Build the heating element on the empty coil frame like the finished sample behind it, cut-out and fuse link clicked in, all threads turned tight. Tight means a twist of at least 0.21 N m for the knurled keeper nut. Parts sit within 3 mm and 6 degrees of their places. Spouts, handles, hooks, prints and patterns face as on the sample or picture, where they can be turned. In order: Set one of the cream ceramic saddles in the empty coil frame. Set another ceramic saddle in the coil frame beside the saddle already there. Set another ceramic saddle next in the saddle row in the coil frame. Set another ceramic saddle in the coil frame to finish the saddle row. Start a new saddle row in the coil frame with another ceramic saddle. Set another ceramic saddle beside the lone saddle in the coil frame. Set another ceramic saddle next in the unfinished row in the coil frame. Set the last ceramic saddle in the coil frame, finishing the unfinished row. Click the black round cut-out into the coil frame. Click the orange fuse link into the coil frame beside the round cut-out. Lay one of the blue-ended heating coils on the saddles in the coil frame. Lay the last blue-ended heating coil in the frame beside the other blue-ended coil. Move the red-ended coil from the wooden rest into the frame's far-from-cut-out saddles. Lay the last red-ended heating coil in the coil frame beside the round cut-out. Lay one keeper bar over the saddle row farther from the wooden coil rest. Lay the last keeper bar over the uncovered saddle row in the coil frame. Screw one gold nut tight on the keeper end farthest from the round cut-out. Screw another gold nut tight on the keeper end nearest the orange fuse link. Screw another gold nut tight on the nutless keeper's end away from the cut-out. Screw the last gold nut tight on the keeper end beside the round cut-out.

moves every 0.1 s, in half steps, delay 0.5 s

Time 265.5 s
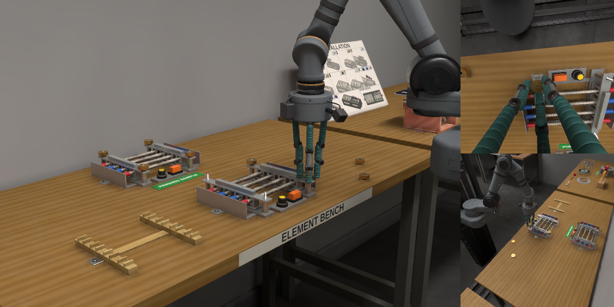C517 R546613560500600501508501400031e577489552

R501500502498398499500
R502500499498396499500
R500500500500396500500
R500500500500400500500
R500500500500410500500
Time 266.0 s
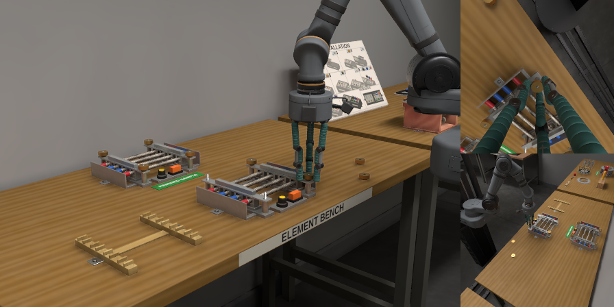C517 R546613560499600501587501450031e578489555

R500500500498426501500
R500500500498458501500
R500500500500486500500
hold
hold
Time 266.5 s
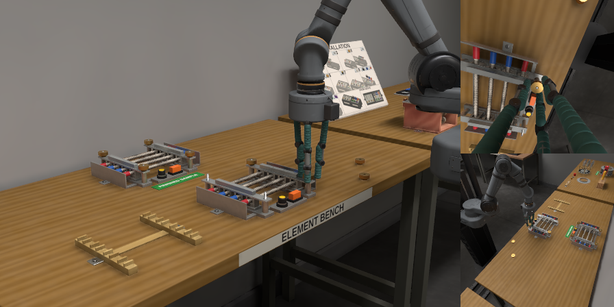C517 R546613560500600500591500541031e579490557

R500500500500524500491
R500500500500550500500
R500500500500578500500
R499500502500600500500
R501500502500610500500
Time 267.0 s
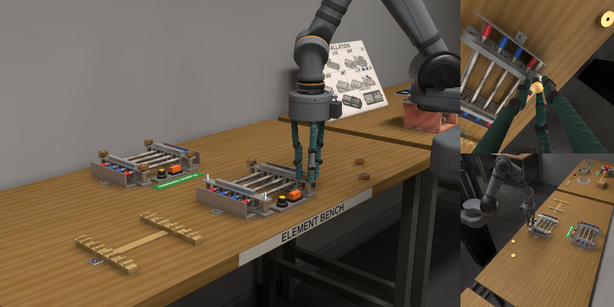C517 R546613560500600500582500557031e580490558

R501500502502612499494
R501500502502610499500
R501500502500610500500
R501500502500612500500
R501500502500612500500
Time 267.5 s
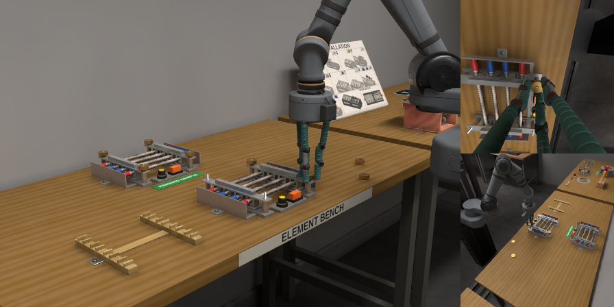C517 R546613560500600500599500485026e579490556

R501500502500610500500
R501500502500610500500
R501500502502612499500
R501500502502612499500e493500483
R501500502500610500500
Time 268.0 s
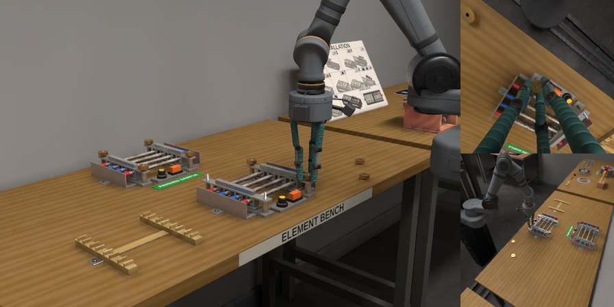C517 R546613559500600500536500407026e578489554

R501500502500610500500
R501500502500610500500
R502500501500610500500
R502500501500610500500
R502500499500612500500
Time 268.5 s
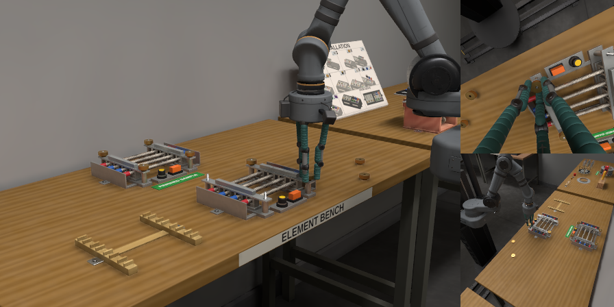C517 R546613560500600500438500422026e576489551

R502500499500612500500
R500500500499610498500
R500500500499610498500
R500500500502610499500
R500500500502610499500
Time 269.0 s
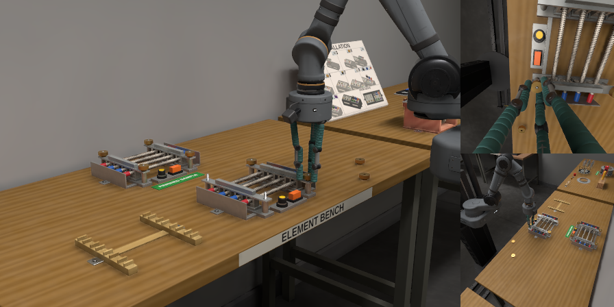C517 R546613560499600500401499515026e576489548

R500502500502610499500
R500502500500606500500
R499502498499594498500
R499502498499558498500
R500502500500520500500
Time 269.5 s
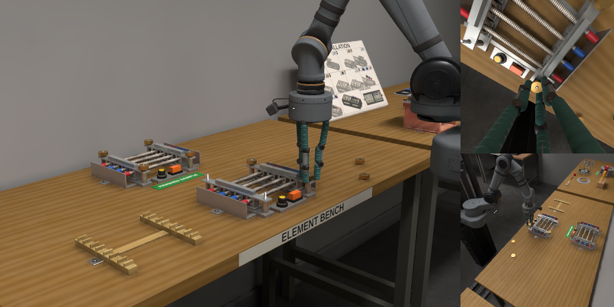C517 R546613560500600500463500593026e576490545

hold
R498502501500500500500
hold
hold
R498502501500466500510
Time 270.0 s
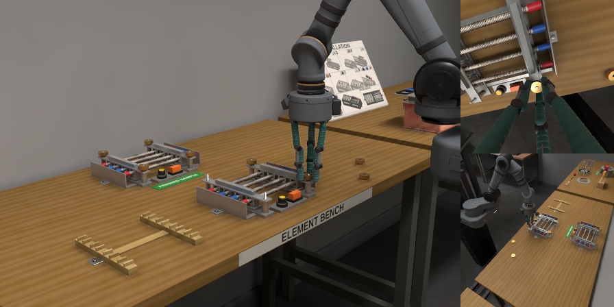C517 R546613560500600500528500596026e576491543

R500500500500432500505
R500500500500408500500
R500500500500396500500
R500500500500390500500
R500500500498390501500
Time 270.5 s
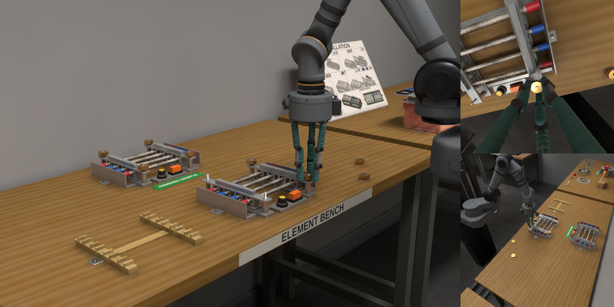C517 R546613560500600500520500598026e576491544

R500500500498390501500
R500500500500390500500
R500500500500390500500
R500500500498390501500
R500500500498390501500
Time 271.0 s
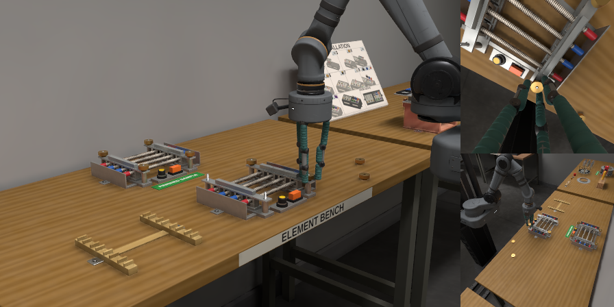C517 R546613560500600500431500573031e576490546

R500500500498392501500
R500500500500392500500
R500500500500390500500
R500500500498390501500
R500500500498390499500
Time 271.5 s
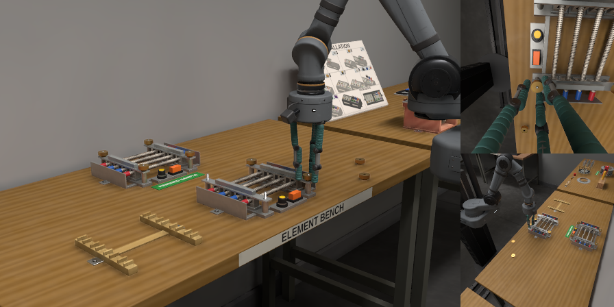C517 R546613560500600500403500477031e576489549

R500500500500390500500
R500502500500390500500
R500500500498392501500
R500500500498392499500
R499500502500390500500
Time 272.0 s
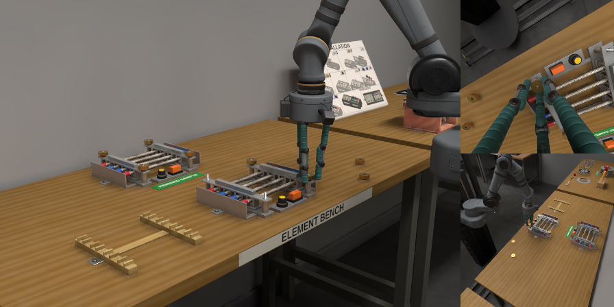C517 R546613560500600500470500405031e577489552

R500500500500390500500
R502500499498390501500
R500500500498390501500
R500500500500390500500
R500500500500394500500
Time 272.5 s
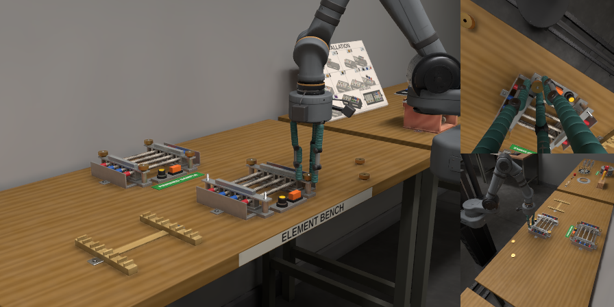C517 R546613560500600500567501425031e578490555

R500500500500404500500
R500500500500422500500
R500500500500454500500
hold
hold
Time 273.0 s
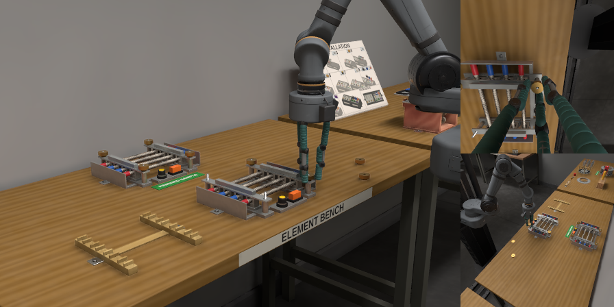C517 R546613560500600500598500519031e579490557

hold
R500500500500522500486
R500500500500546500500
R500500500500572500500
R499500502500592500500
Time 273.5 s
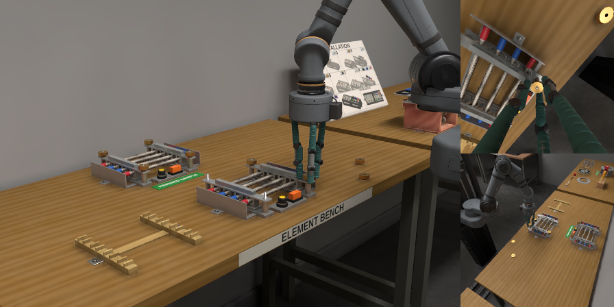C517 R546613560500600500584500554031e580490558

R501500502500600500500
R501500502500602500500
R501500502500602500500e493496488
R501500502500602500500
R501500502500602500500
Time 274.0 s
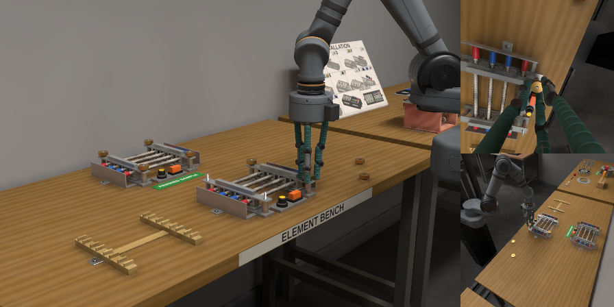C517 R546613559500600500600500506026e579490557

R501500502500600500500
R501500502500600500500
R502500501500602500500
R502500501500602500500
R502500501500602500500
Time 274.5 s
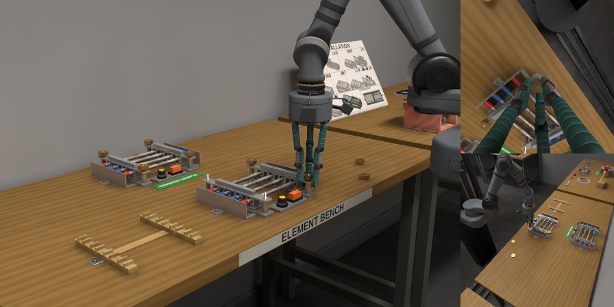C517 R546613560499600500562500422026e577489554

R502500501500602500500
R502500499500600500500
R500500500500600500500
R500500500500602500500
R500500500500602500500
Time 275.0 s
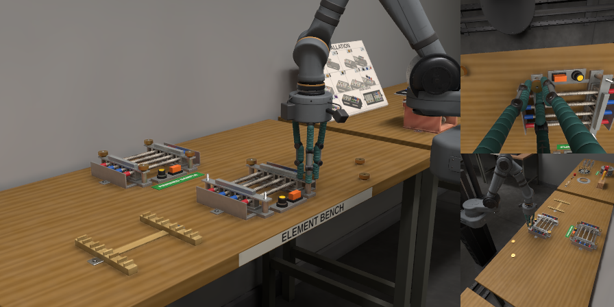C517 R546613560499600500472500404025e577489552

R500500500500598500500
R500500500500590500500
R500500500500580500500
R500500500500574500500
R500500500500574500500
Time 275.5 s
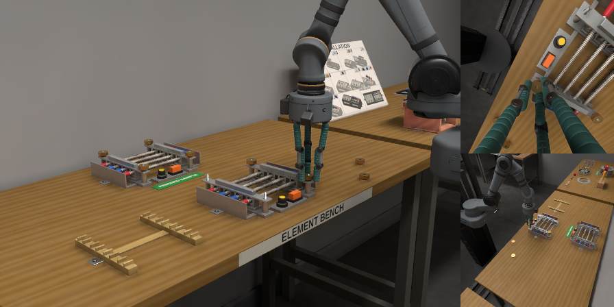C517 R546613560499600500405500468025e576489549

R500500500500574500500
R500500500500572500500
R498500501500556500500
R498500501500474500500
hold
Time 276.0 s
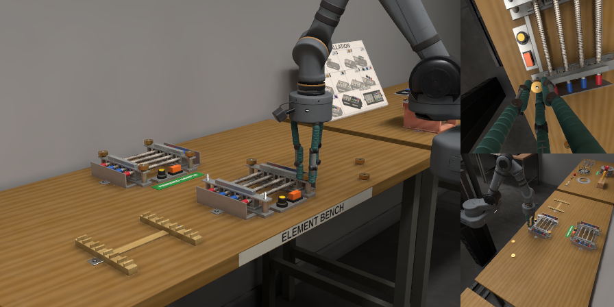C517 R546613560499600500409499542025e576490547

hold
R500500500
hold
R500500500500504500500
R500500500500512500500
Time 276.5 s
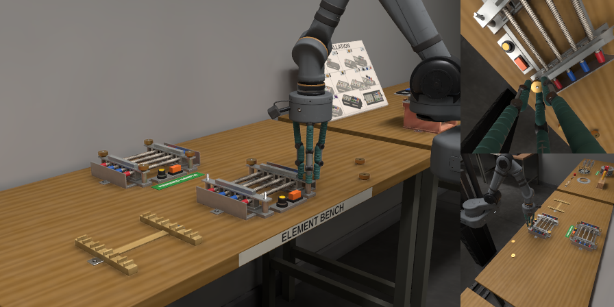C517 R546613560500600500417500555026e575490547

R500500500500516500500
hold
hold
R500500500500504500510
R500500500500502500506
hold
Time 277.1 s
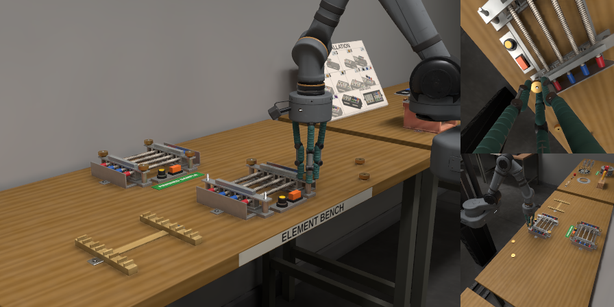C517 R546613560500600500418500558026e575490547

hold
R500500500500502500500
hold
hold
hold
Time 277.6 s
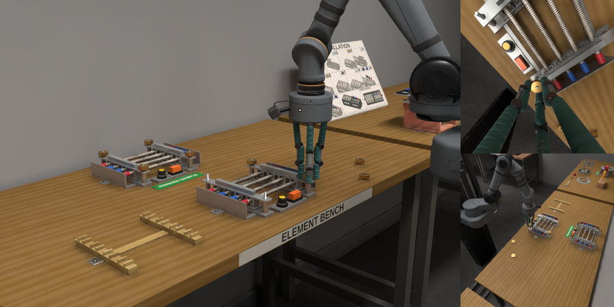C517 R546613560500600500420500560026e576490547

R500476500
R505454505500494500500
R533454524500468500500
R566470546500440500500
R589486563498420501500
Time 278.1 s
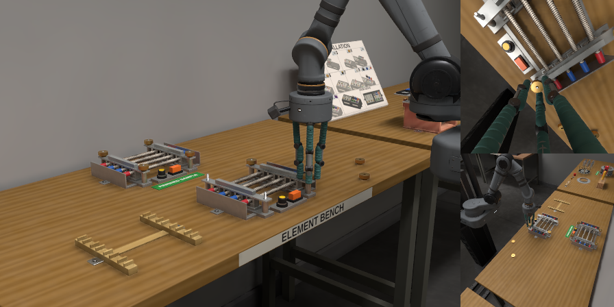C517 R546613560500600500421500561032e576490547

R597496567498412501500
R583500556499422498500
R563500543499438498500e530496521
R553500537499446498500e515500502
R556504539499444498500e509502502
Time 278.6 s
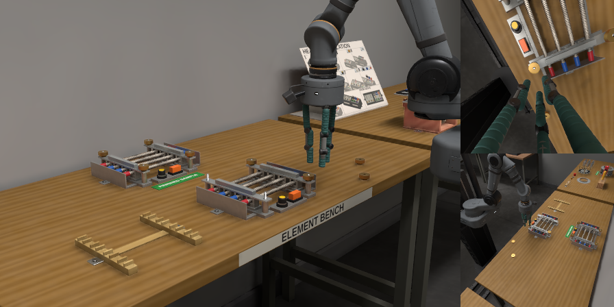C517 R558604569499600500403499526032e590484550

R569510548502436499500e508504514
R567524548502438499500e502508531
R543544528501460498500e485518545
R515554510501484496500e473526547
R502546501501496498500e476526533
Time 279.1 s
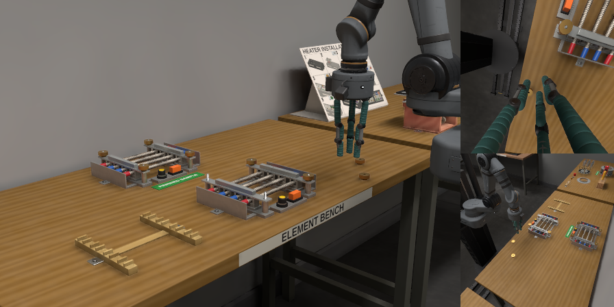C517 R577604581499600499406499465032e600482556

R500528500
R502512499
hold
hold
hold
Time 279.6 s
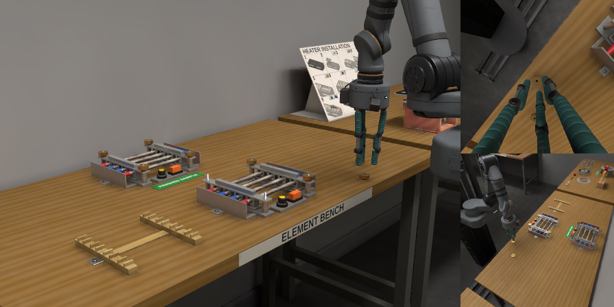C517 R587615588500600499422499438032e597487567

hold
R501516502500500500510
R501532504e489522522
R501532504e489528522
R501522502e493518514
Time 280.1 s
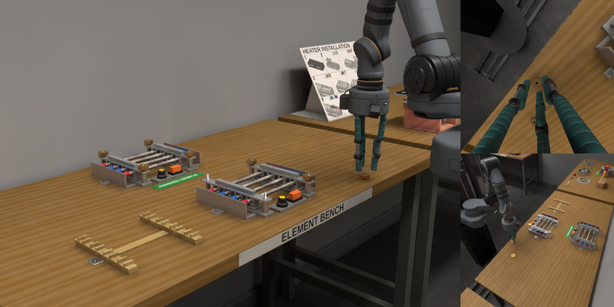C517 R587616588500600500422500438032e596488568

R500512500e496508507
Re498506501
hold
hold
R501500502500500500460
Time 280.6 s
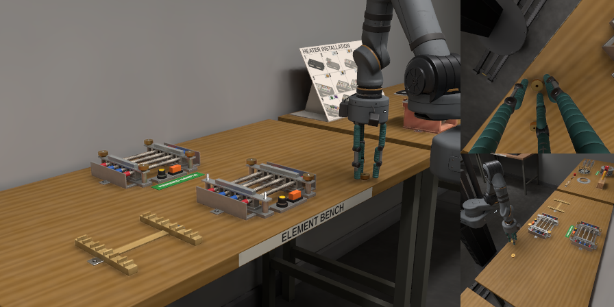C517 R587622589500600500422500438042e594492572

hold
R500500500
hold
hold
hold
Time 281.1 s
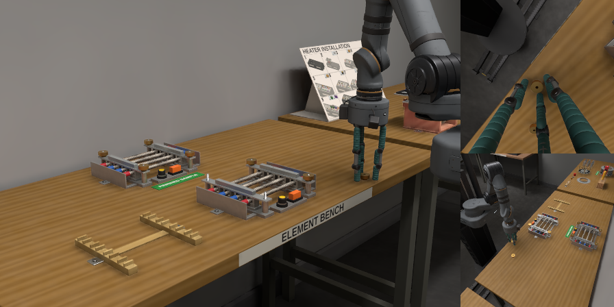C517 R587623589500600500422500438041e594493572

hold
hold
hold
hold
R500476500e509486473
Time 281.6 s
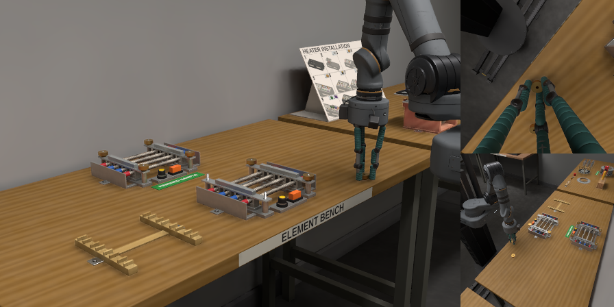C517 R587623589500600500422500438026e594493572

R498448501500498500500e519474439
R493420498500494500500e523468415
R482408494499484498500e517468410
R453428488499458498500
R422462479500432500500
R400486475500414500500
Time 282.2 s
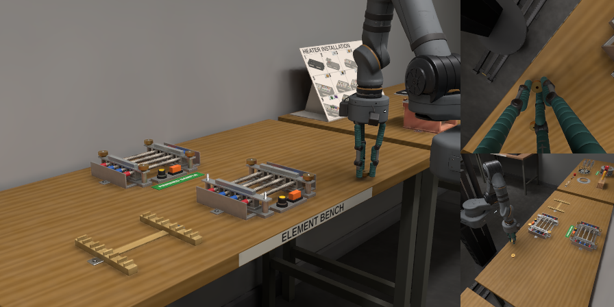C517 R587618589499600500422499438025e596490566

R391496471500404500500
R388500470499402502500
R388502470499402502500
R386502470499402502500
R386500470499400504500
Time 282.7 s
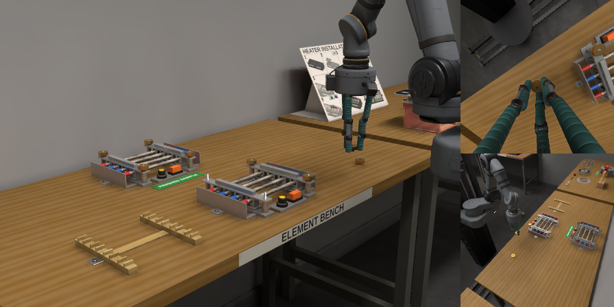C517 R572602585501600500459501409025e593486551

R387500472499400504500
R387500472499400502500
R387502472499402502500
R387502472499402502500
R386500470499400502500
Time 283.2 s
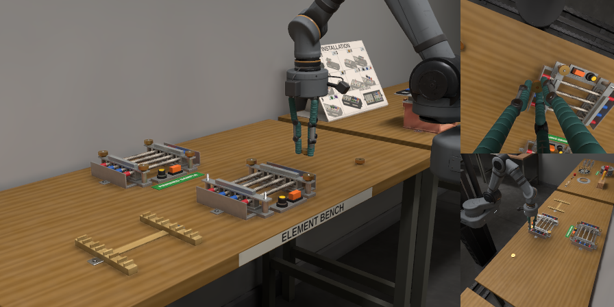C517 R541602577501600501549500413025e578491550

R387500472499400502500
R391502473499406504500
R396502476497412505500
R414506482499426502500
R436514486499444502500
